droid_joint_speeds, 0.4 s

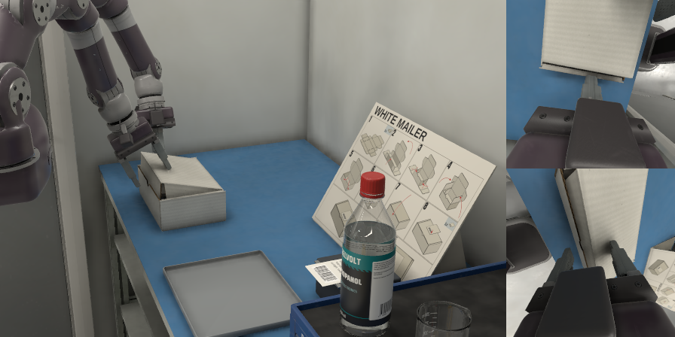R joints -57 41 36 75 -56 24 17, 380 164 881, 40 0 -92, 92 1 40, 71. L joints 29 42 43 67 32 44 -144, 433 302 861, 1 -41 -91, -100 -1 -1, 0. Torso joints 767. Base. Camera 71 -1364 1494, 32 87 -37, 94 -35 -1

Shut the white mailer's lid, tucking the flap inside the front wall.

[-0.05, 0.10, 0.01, -0.01, 0.10, -0.07, -0.02, 0.26, 0.00, 0.00, 0.00, 0.00, 0.00, 0.00, 0.00, 1.00, 0.000, 0.000, 0.000, 0.000]
